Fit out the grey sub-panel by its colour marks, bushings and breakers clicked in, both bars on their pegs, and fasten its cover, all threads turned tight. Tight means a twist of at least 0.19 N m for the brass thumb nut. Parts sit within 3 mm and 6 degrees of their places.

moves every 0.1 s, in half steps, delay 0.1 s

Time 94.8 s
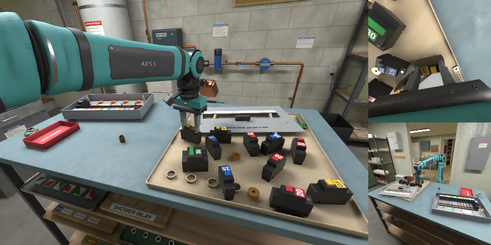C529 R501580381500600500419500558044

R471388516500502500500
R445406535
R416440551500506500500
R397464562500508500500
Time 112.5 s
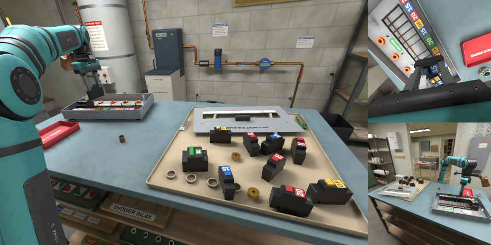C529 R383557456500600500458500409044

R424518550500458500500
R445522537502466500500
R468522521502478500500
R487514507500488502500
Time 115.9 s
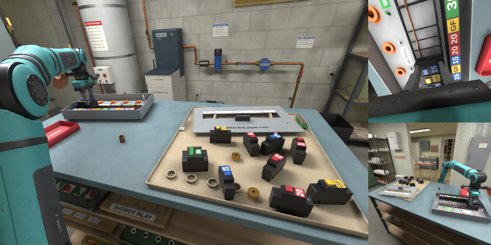C529 R368580466500600501488501401044

hold
R502490496
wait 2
R500490496498500500510
R500490496498500500509
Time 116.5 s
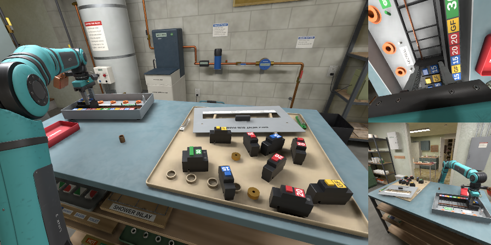C529 R367580466500600501488501401044

hold
hold
R502486498
R502464496
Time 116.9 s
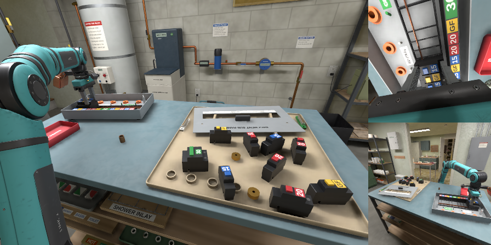C529 R368579466500600500487500401053

R521446486
R550442470
R585452453
R608468441
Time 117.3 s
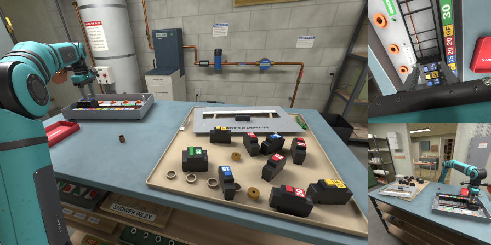C529 R371572464500600500488500401053

R617486434500502500500
R621494432
R621496432
R621496432500502498500
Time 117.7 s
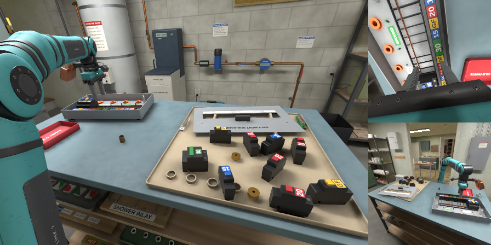C529 R391569454499600500487500401053

R621496432500504498500
R621496432
R621496432500504500500
R621498432500504500500
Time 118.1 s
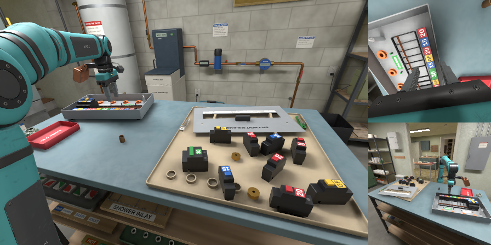C529 R412569442500600500485500401053

R621498432500506498500
R623498432500506498500
R621496432500506498500
R623496432500506500500
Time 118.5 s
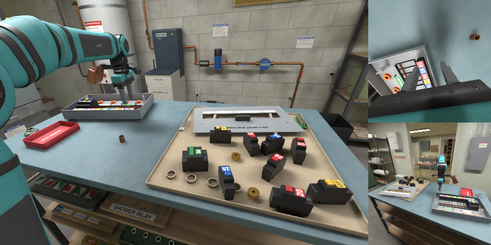C529 R434569431500600500482500402053

R621496432500506498500
R621498432500506498500
R621496434500506498500
R621496434498508498500
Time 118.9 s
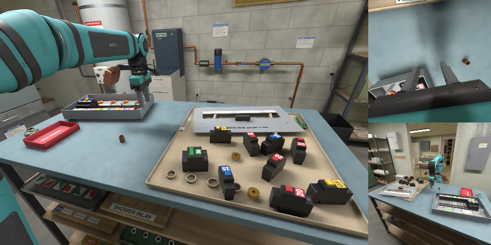C529 R456569419499600500479500402053

R623498434498508498500
R623498432498508498500
R623498432500508500500
R621496432500508500500
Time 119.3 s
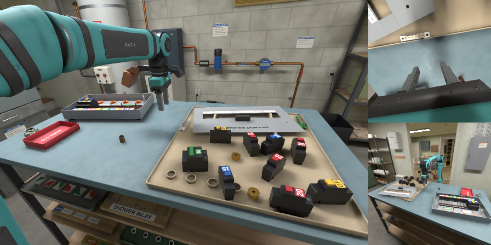C529 R478569408500600500474500403053

R621498434500508498500
R621498434500508498500
R623498432500508498500
R623496432500508498500
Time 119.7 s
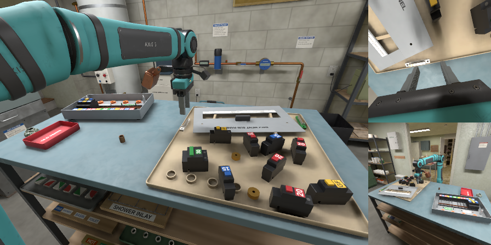C529 R499569396499600500470500405053

R623496432498506498500
R621498434498506498500
R621498434498506498500
R621498434500506498500
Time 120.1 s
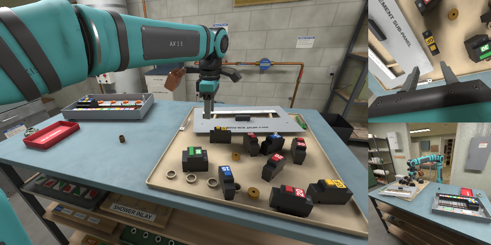C529 R521569384499600500466500406053

R623498434
R623498434500504498500
R623498436
R621498436498504498500
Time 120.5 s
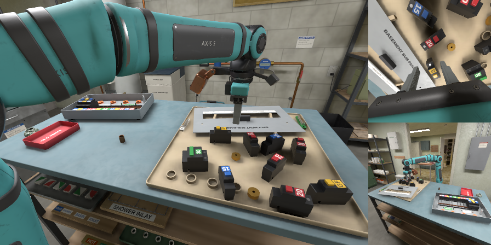C529 R543569373499600501463500407053

R621498436
R621500434500504498500
R617506436
R610512441
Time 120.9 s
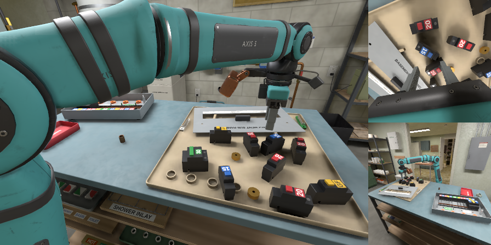C529 R565569362499600500462500408053

R589520453
R560524469
R531518483
R509510493
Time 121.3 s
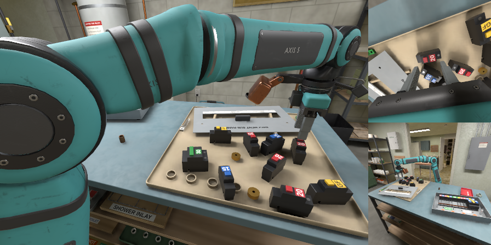C529 R582572353499600501461500408053

hold
hold
R498496500
hold
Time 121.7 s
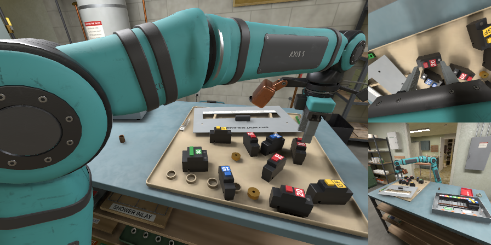C529 R584574352500600500461500408053

R498508500500502500500
R498528500
R498544500
R498546500
R498532500
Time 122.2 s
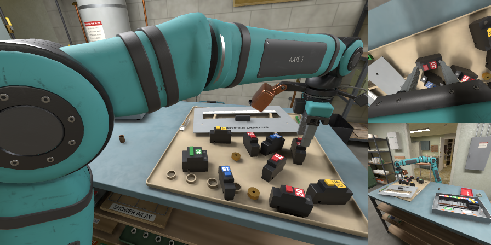C529 R584578352500600500460500408053

hold
R498502500
hold
R496498500500500500460
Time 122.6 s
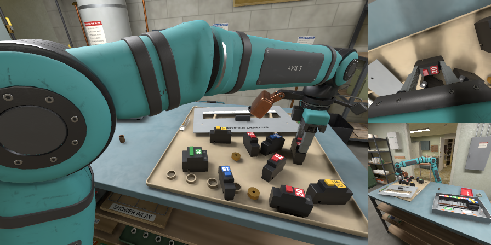C529 R584583352500600500460500408053

R496498500500500500460
R496496500500500500460
R498496500500500500490
R498496500500500500490
R498496498500500500490
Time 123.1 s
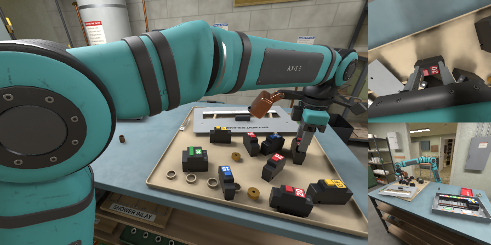C529 R584583352500600500460500408044

hold
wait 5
R494496502
R494496504
hold
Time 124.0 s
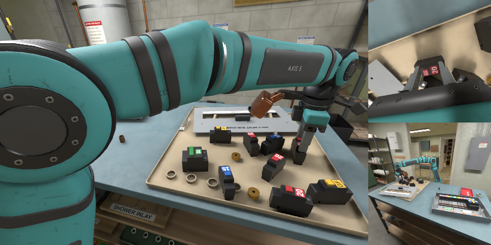C529 R584583352500600500460500408044

hold
hold
R498474498
R498448500
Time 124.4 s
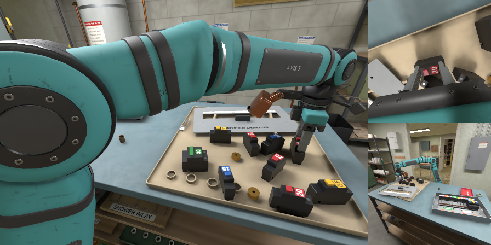C529 R584583352500600500460500408044

R496410500
R490390503
R467388517
R438406531
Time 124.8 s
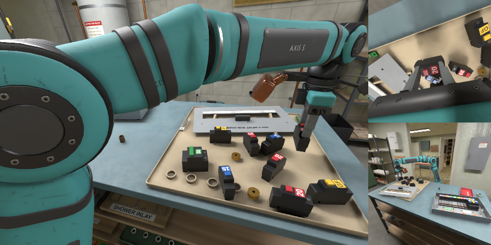C529 R583568353500600500460500408044

R410438549
R390464559
R383484564500498500500
R379494564
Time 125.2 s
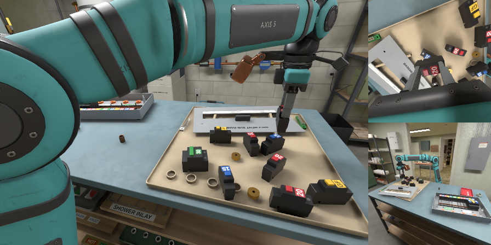C529 R567557361500600500460500408044

R379498564
R379498566500498502500
R379496566500496502500
R379496566
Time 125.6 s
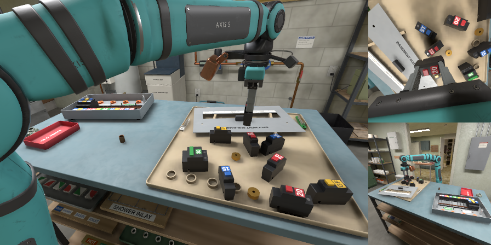C529 R546557373500600499461499408044

R379496564502494500500
R379498564
R379498564502494500500
R379498566500494502500
